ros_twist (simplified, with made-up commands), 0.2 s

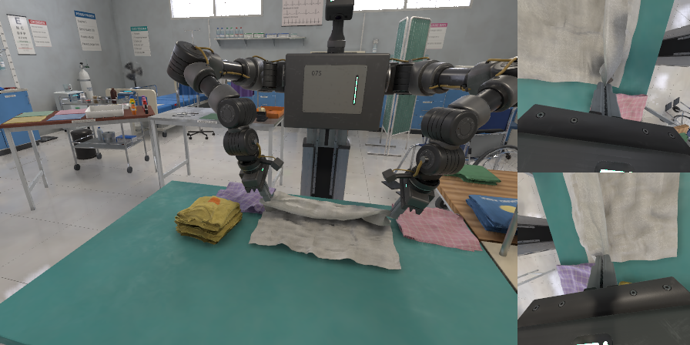R 456 -185 879, -32 29 -90, 94 -3 -35, 2. L 472 181 870, -36 -24 -90, -93 12 34, 2. Base. Camera 1242 -55 1277, -91 -18 -37, -19 98 0

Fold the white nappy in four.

right_twist: {linear: {x: 0.078, y: -0.010, z: -0.072}, angular: {x: -0.06, y: 0.06, z: 0.04}}
right_gripper: {position: 0.000}
left_twist: {linear: {x: 0.075, y: -0.009, z: -0.066}, angular: {x: 0.09, y: 0.05, z: 0.00}}
left_gripper: {position: 0.000}
cmd_vel: {linear: {x: 0.000, y: 0.000}, angular: {z: 0.00}}
